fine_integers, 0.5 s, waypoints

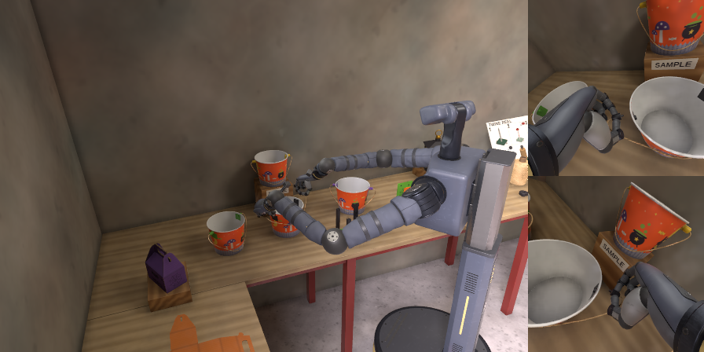R 685 73 146, 13 17 -98, 98 -14 10, 1, tips 18 34 106, 18 56 108, 7 45 62, -10 44 55, -22 42 50. L 706 309 144, 10 -39 -92, -99 -1 -10, 0, tips 17 -35 106, 19 -56 108, 6 -45 63, -10 -42 57, -22 -41 51. Base. Camera -274 1449 1063, 59 -68 -43, -78 -63 -7
68484,7297,14563,-23154,-20322,-3212,121,1841,3422,10620,1846,5595,10830,662,4492,6249,-1016,4362,5488,-2235,4226,5001,70629,30908,14433,20335,-20505,5189,44,1724,-3474,10561,1860,-5569,10829,632,-4466,6272,-969,-4227,5651,-2157,-4092,5107,0,0,0

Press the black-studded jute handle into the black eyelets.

68484,7297,14363,-23163,-20336,-3246,0,1901,4174,10258,1965,4760,10367,662,4495,6242,-1016,4362,5591,-2134,4226,5104,70629,30908,14233,20295,-20606,5216,0,1968,-5098,9618,2270,-3852,9627,630,-4417,6339,-989,-4154,5742,-2084,-3997,5174,-1,0,8
